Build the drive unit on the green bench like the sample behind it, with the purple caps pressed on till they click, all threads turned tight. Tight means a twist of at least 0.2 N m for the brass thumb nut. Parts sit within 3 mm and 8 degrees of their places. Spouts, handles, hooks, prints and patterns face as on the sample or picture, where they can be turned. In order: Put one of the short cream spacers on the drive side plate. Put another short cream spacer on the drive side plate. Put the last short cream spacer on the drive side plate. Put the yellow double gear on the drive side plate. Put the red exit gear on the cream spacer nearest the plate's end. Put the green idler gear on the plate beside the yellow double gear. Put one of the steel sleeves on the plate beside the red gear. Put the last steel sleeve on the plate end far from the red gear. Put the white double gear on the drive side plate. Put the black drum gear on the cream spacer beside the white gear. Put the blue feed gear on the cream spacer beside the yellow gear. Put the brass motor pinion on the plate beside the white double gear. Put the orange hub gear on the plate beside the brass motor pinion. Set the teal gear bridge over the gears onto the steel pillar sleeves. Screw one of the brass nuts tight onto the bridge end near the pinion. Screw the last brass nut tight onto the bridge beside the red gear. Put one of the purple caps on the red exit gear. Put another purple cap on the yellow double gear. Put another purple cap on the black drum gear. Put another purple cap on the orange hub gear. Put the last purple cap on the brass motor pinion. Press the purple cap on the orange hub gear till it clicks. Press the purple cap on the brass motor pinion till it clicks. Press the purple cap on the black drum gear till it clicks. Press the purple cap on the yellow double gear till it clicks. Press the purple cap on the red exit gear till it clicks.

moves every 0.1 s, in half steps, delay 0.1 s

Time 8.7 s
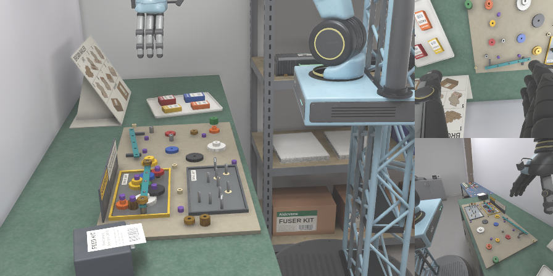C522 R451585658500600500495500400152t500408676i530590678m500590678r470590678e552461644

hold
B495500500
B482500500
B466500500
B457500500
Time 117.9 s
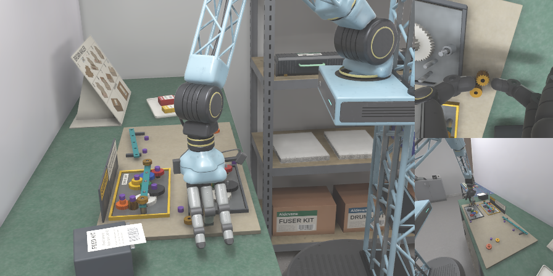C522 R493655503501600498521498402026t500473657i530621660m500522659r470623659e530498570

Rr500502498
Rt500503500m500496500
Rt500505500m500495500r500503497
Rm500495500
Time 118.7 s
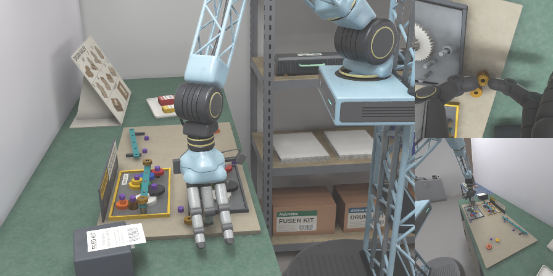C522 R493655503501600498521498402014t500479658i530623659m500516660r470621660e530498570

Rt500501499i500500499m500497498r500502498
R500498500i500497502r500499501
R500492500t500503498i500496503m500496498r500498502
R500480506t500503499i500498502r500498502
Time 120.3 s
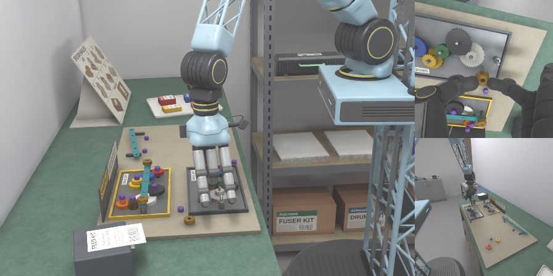C522 R496642526501600498521498402013t500479658i530613667m500515660r470610669e537483586

R498512500
R498516500
R500514500
R502510500
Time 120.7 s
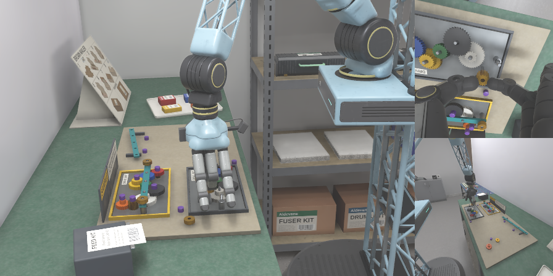C522 R495645526501600498521498402013t500479658i530613667m500515660r470610669e536485585

R502508500
R500508500
R500510500
R500514500
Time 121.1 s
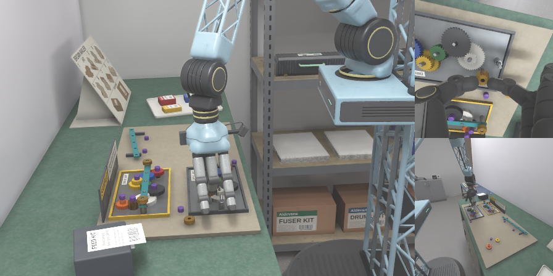C522 R496647526501600498521498402013t500479658i530613667m500515660r470610669e535486584

R500520500
R500524500
R500524500
R500516500
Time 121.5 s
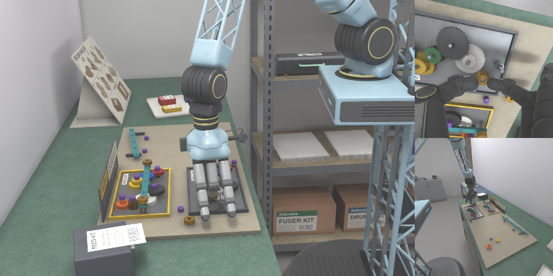C522 R496652526501600498521498402013t500479658i530613667m500515660r470610669e533488582

R500510500
hold
hold
hold
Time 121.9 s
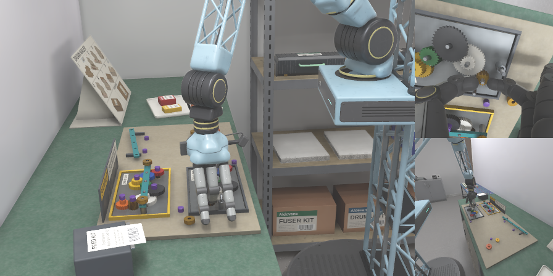C522 R496653526501600498521498402013t500479658i530613667m500515660r470610669e532490581

Rt500501499i500502499m500498499r500503498
Rt500500499i500501500m500499500r500501500
Rt500499500m500501500
Rt500499500
R500500502t500498500m500502500r500498501
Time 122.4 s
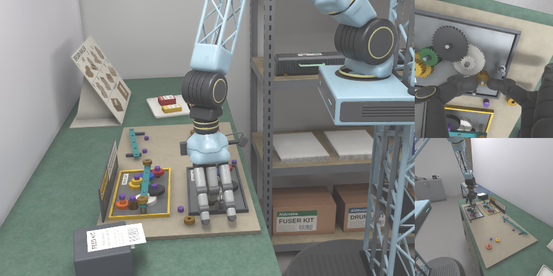C522 R496653526501600498521498402014t500478658i530613667m500516660r470610669e532490581

Rt500496500i500505496m500506500r500506496
Rt500498500i500507494r500510492
Ri500506495r500512491
Ri500505496r500505496
Ri500505496r500509492
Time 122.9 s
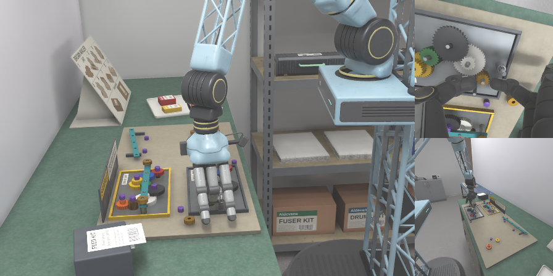C522 R496654526501600498521498402022t500476658i530614666m500521660r470616664e532490581

R500496500i500505496r500505496
R500490500t500501500i500505496r500505496
R502482508i500505496
R501474520500502500500i500505496
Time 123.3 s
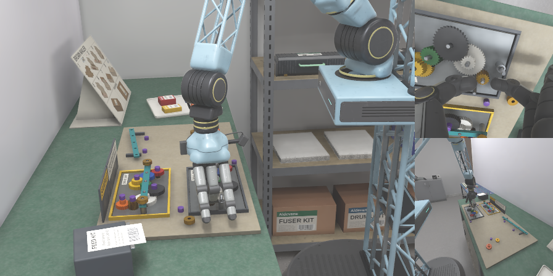C522 R496653526501600498521498402022t500476658i530618663m500521660r470623659e533489582

R499470546500504500500i500505495r500502498
R500470574500508500500
R500474602500510500500i500504496
R501480620500512500500i500503497
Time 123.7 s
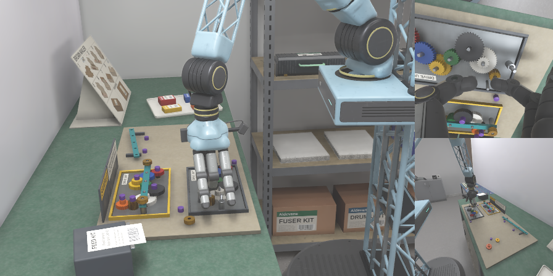C522 R496647535500600498518498402022t500477658i530621660m500522660r470623659e536484589

R502490632500512500500i500503497
R502496634500514500500
R502498634502514500500i500503497
R500500632502514498500i500503497
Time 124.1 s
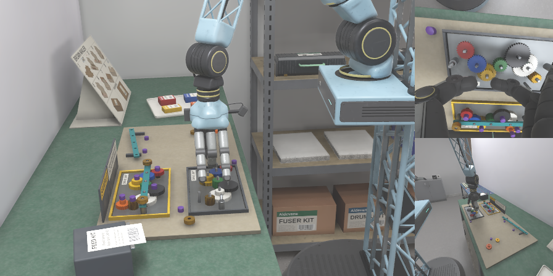C522 R496644562500600498509498400022t500477658i530619662m500522660r470623659e540477604

R500500632500512498500i500503497
R500500634500512500500i500503497
R502498634502514500500i500503497
R502498632502514500500
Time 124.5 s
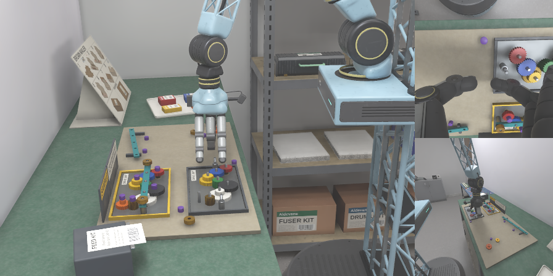C522 R496645590500600497500497400022t500477658i530617663m500522660r470623659e542473620

R500500632502514500500
R500500634502512500500
R502502632502512500500i500506495
R502508632500514500500
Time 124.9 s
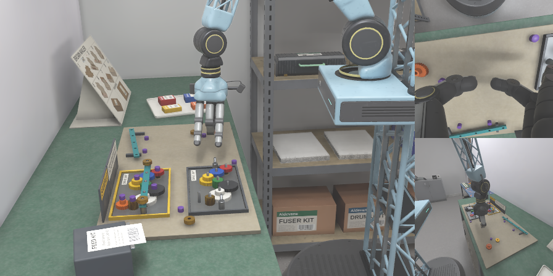C522 R496644619499600498490498401022t500477658i530615665m500522660r470623659e546472635

R501514624500514500500
R500520612502512500500i500505496
R501520586502508498500i500505496
R501516558502504500500i500505496
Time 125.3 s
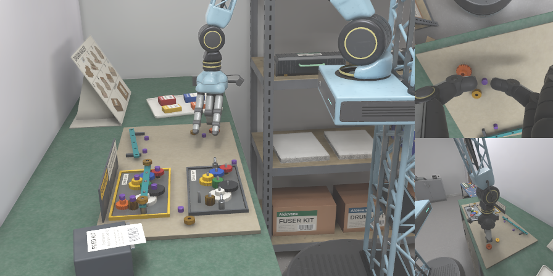C522 R497647645499600498480497402022t500477658i530619662m500522660r470623659e547474651

R500512532502502500500i500504496
R501506512502502500500
hold
R500498498
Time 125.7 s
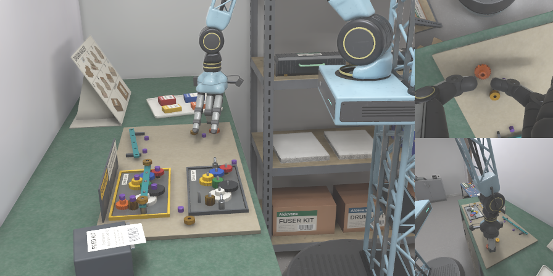C522 R497650653500600498478498402022t500477658i530623658m500522660r470623659e546476655

hold
hold
R500504500
R500510500
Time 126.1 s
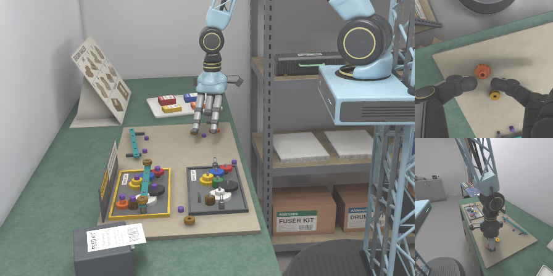C522 R497650653500600498478498402022t500477658i530624657m500522660r470623659e546476655

R500516500
R500518500
R500518500
R500514500
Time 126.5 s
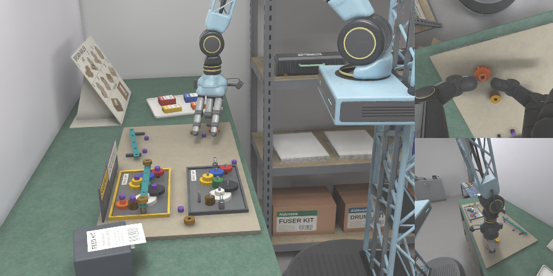C522 R497652653500600498478498403022t500477658i530624657m500522660r470623659e544478655

R500508500
R500504500
hold
hold
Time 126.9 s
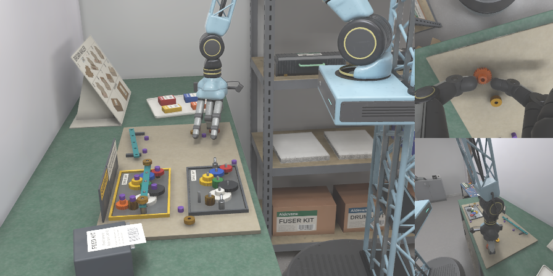C522 R497655653500600498478498403022t500477658i530624657m500522660r470623659e542479655

hold
Rt500503500m500496500r500502498
Rt500505500m500495500
Rm500495500
Rt500504500m500495500
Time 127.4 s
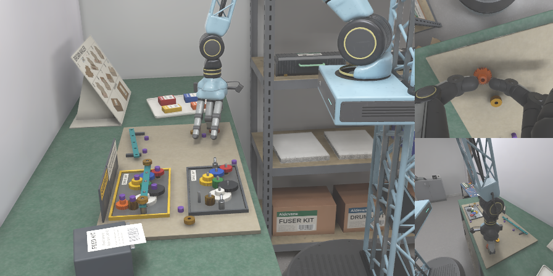C522 R497655653500600498478498402015t500479658i530624657m500518660r470622659e542479655

Rt500503500m500495500
Rt500503500m500495500
Rt500504500m500495500
Rt500501498i500499501m500497498r500502498
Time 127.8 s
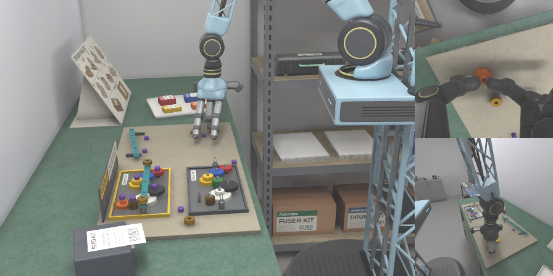C522 R497655653500600499478498402009t500482659i530624657m500514661r470622660e542479655

Ri500494505r500499501
Ri500493506r500497502
R500498500i500492506r500497503
R500490500i500492506r500497502
